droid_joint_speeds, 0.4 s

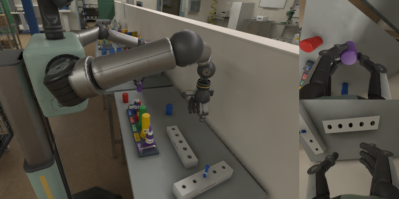R joints 112 25 -122 81 -71 23 63, 619 -202 220, 0 0 -100, 17 98 0, 55, tips 0 -37 145, 23 35 146, 0 35 147, -23 35 147. L joints 100 52 -122 73 -70 13 -51, 571 462 114, -3 -1 -100, 95 30 -3, 37, tips 0 27 145, 23 -10 148, 0 -27 146, -23 -16 147. Torso joints 827. Base. Camera 84 -775 721, 37 79 -49, 91 -41 2

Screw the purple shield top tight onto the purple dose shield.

[0.00, 0.00, 0.00, -0.01, 0.00, 0.00, 0.00, 0.57, 0.000, 0.000, 0.000, 0.000, 0.000, 0.000, 0.000, 0.000, 0.000, 0.000, 0.000, 0.000, 0.24, 0.06, 0.14, 0.56, -0.23, -0.10, 0.96, 0.83, 0.000, -0.007, -0.006, 0.000, 0.002, -0.001, 0.000, 0.003, 0.000, 0.000, 0.003, -0.001, 0.001, 0.000, 0.000, 0.000]
